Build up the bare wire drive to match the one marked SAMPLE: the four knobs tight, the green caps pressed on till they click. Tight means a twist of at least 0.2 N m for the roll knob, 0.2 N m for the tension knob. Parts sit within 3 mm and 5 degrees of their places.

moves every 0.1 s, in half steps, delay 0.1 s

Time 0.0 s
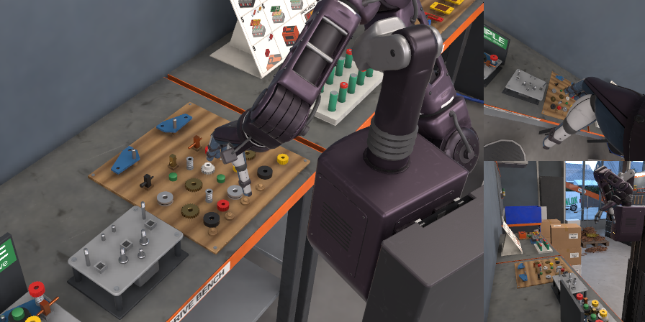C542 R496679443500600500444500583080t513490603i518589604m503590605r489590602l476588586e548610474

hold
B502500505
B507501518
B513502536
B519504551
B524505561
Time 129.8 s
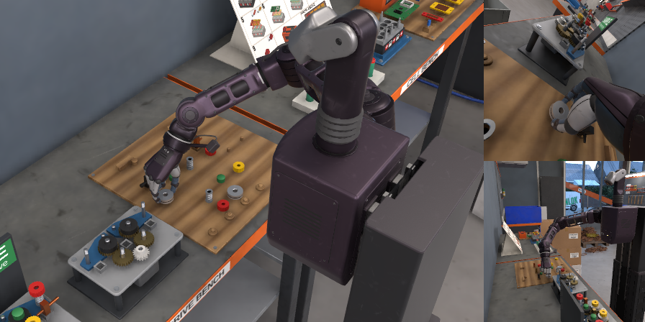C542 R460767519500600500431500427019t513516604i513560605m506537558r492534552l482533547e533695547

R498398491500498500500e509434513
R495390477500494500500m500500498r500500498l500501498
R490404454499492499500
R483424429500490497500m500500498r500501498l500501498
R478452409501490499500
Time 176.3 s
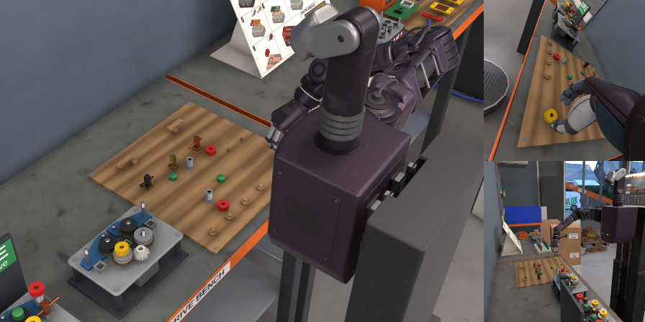C542 R530760555500600499409500458036t512515604i520564605m505564606r492533556l482533550e598681540

hold
hold
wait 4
R497498497
hold
hold
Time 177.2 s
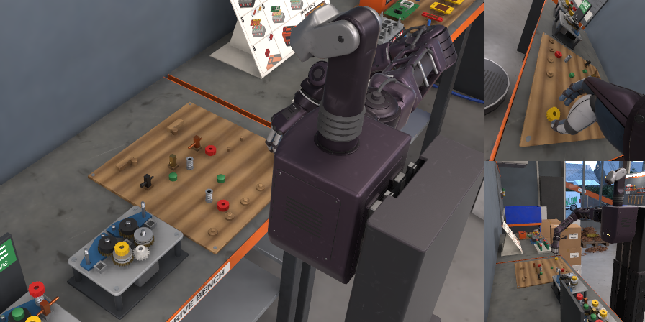C542 R530762555500600500409500458036t512515604i520564605m505564606r492533556l482533550e597681540

R499500499
hold
R499500499
R497506500
R496516501501498499500
R496526501
R496532498
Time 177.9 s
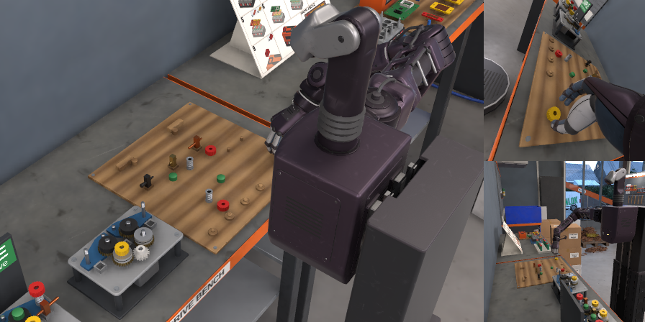C542 R529763555500600500410500457036t512515604i520564605m505564606r492533556l482533550e596681541

R497530497
R497522497
R499512499
R499506499
hold
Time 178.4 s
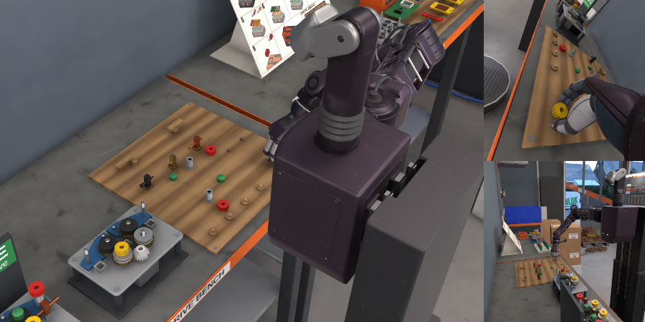C542 R529769555501600500410501457036t512515604i520564605m505564606r492533556l482533550e592682544

hold
hold
Rt500505500i500495500m500494500
hold
Ri500495500m500494499
Rt500504500i500495500m500494499
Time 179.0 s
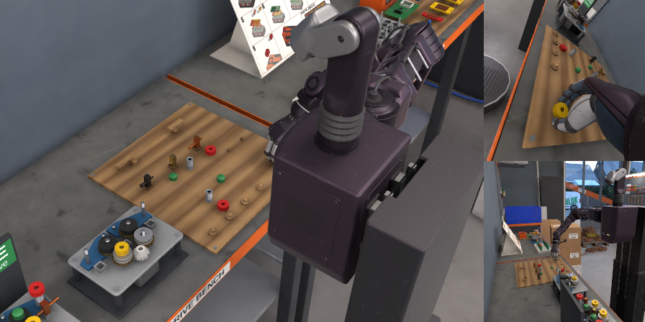C542 R529770555501600500410501457028t512519604i520560605m505559606r492533556l482533550e591682544

Rt500504500i500495500m500494500
Rt500504500i500495500
Rt500499500i500494500m500501500
Rt500504499i499498499m500498499
Rt501510498i499498499m500496498r500501498l500500499
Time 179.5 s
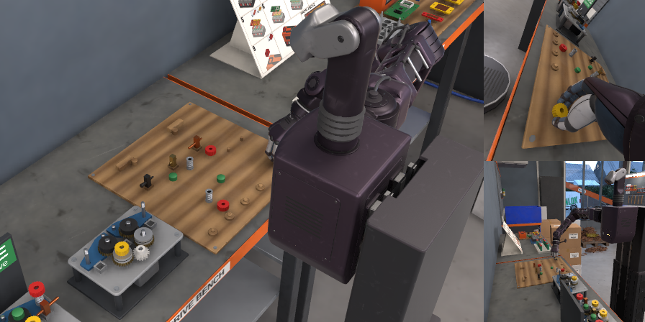C542 R529770555501600500410501457023t512519605i521554606m505555606r492533556l482533550e591682544

Rt501512497m500495498r500500497l500500498
R499488499t501510498i500497499l501500498
R499470499i499495499r500500498l501500498
R493444490m499494498r500500498l501500498
R484420480r500500498l500500498
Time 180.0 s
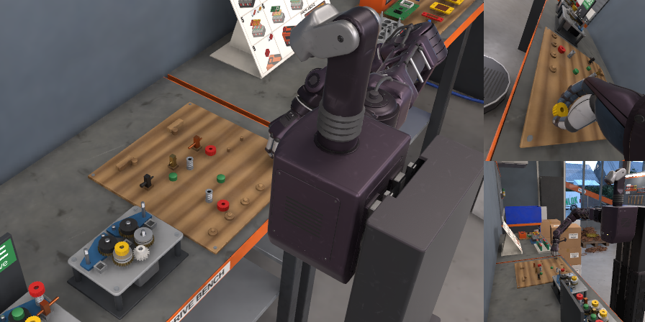C542 R529766555501600500410501457021t512521604i520555605m506555605r492534552l483533547e593681543

R465416459500498500500
R443438438500496500500t501511497r500500498l500500498
R427460421t501512497i500494498m500494498r500500498
R420474416499496501500r500500498l500501498
R420478413499496501500r500501498
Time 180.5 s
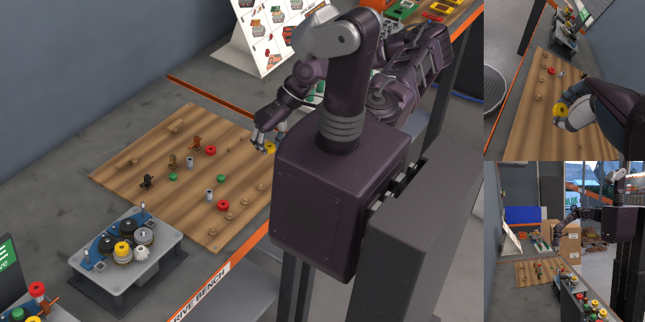C542 R517751543501600501411501455020t512521604i520555605m505554605r492533550l482533544e596680541

R421480412499494501500t501513497
R420478410l500501499
R420478410500496500500r500501499
R420478410499496499500
R421478412499496501500
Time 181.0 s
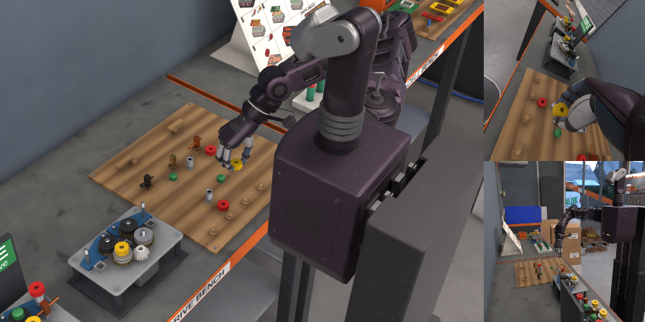C542 R498746522501600501413501451020t512521604i521555605m505554605r492535548l482535543e579678549

R421478412499496501500
R421480412499496501500t501512497r499501500
R421480412500496500500
R421482412500496500500
R421484412499496501500
